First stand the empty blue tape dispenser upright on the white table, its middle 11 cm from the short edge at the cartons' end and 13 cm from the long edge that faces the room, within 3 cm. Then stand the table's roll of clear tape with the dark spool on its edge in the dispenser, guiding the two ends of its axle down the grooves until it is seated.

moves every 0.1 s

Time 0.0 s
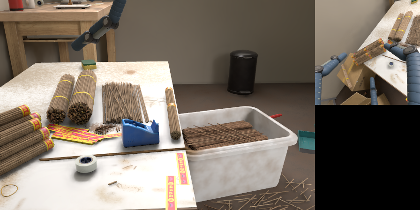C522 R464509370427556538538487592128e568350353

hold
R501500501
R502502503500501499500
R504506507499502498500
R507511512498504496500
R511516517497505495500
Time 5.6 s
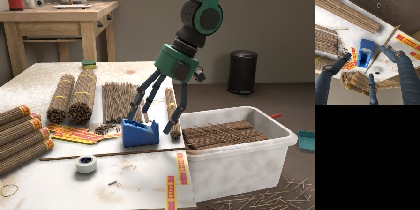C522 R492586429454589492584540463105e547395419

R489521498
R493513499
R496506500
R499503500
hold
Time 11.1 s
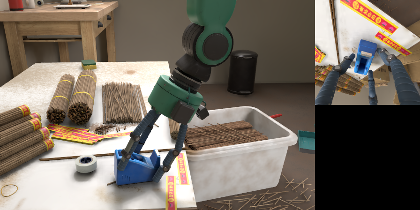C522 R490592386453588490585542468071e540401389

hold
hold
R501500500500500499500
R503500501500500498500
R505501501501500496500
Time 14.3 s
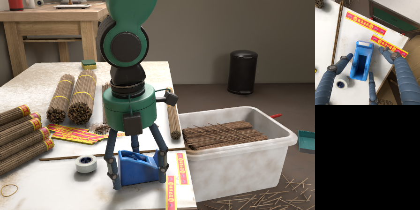C522 R490597385506599511593498462095e527403374

hold
Re504502498
hold
R500500500
hold
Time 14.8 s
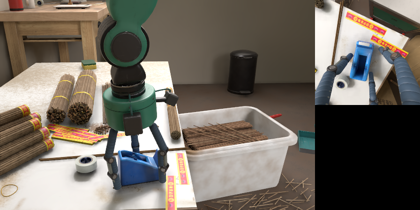C522 R490597385506599511593498463095e528403374

R500501500
R500503500
R500505501501501500500
R499504501501502500500
R498502501500505500500
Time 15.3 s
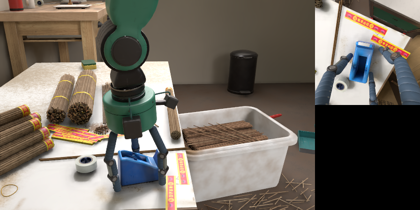C522 R490599385506599511592499461095e528405373

R497501502500508500500
R497501502500509500500
R496501502500508500500
hold
hold
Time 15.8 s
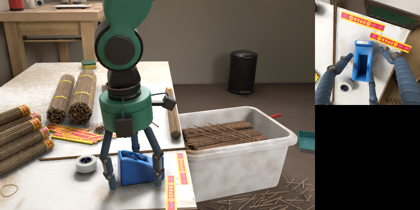C522 R488599386507599509587499451096e527405375

hold
R501498500
R501494500
R501485500
R500477500
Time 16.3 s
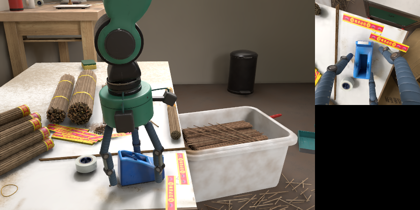C522 R488595386507599510587499451095e528403374

R499477500
R500484500
R500492501
hold
hold
hold
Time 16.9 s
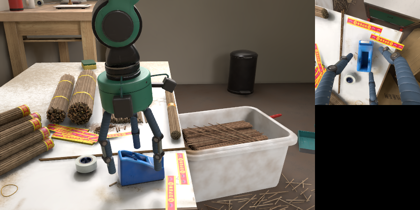C522 R488589386507599510587499451095e530397374

R500499499500500502500
R499497499499499504500
R499494500498496508500
R498491500497495511500e518487506
R499491499496495512500
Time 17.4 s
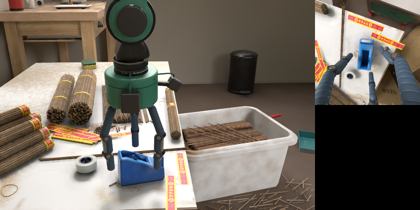C522 R488587386497600507589506454095e534393375

R498492499496495511500
R498494500497495510500
R498492501497495511500
R498490502496493514500
R494490503493492515479
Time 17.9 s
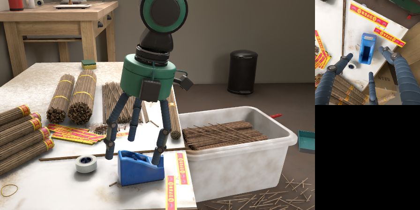C522 R486583386476597500590522463095e528385382

R490489507491490513500
R483492511489489510500
R479494516488489507500
R478495518488488505500
R475496521487487504500
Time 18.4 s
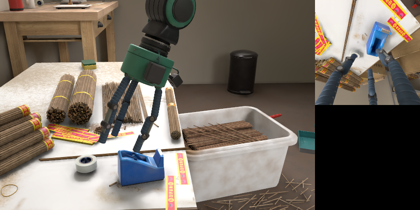C522 R478578392462589476591532475074e522386404

R475496522487487504500
R475495523486487505500
R475496523486486505500
R477499519486485504500
R479503514486486504500
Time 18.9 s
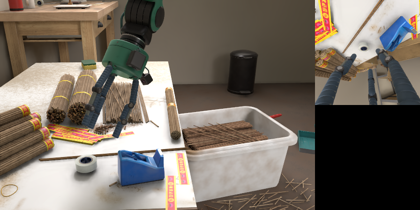C522 R465577403466577447593534489074e518395427

R484508506487487504500
R489512500489489504500
R494511496492493503500
R498508496495496502500
R499504498
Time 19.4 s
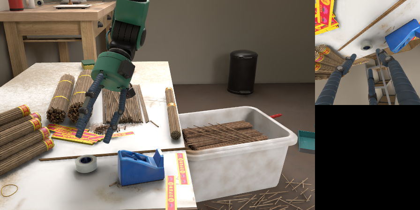C522 R460581404473565429593537499074e514412435

hold
hold
R500500500500500500500
hold
hold
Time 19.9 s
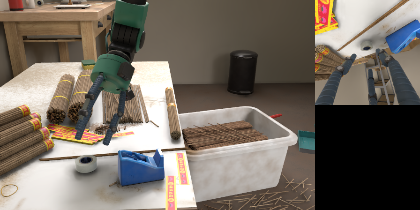C522 R460582404473565428593538499074e514413435

R500502498
R500506497
R499512494
R499517492500500501500
R498519490
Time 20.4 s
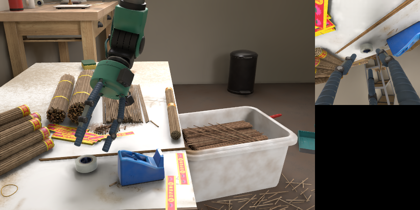C522 R459586402473565428593538499074e513417434

R498518491
R498514492
R498510494500500500500
R498505496
hold
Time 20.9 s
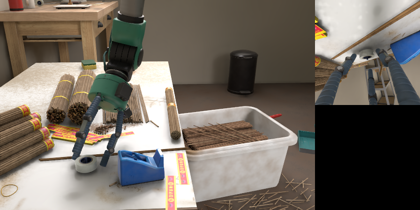C522 R458593398473564428592538500074e511424432

R500501499
hold
hold
hold
R500499500500500500479
hold
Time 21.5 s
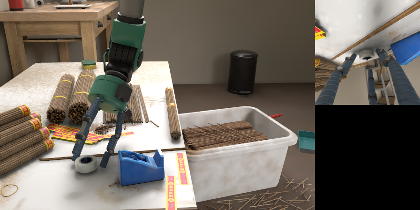C522 R458594397473564428592538500074e510424432

hold
hold
hold
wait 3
R500497500
R501494500501500500500
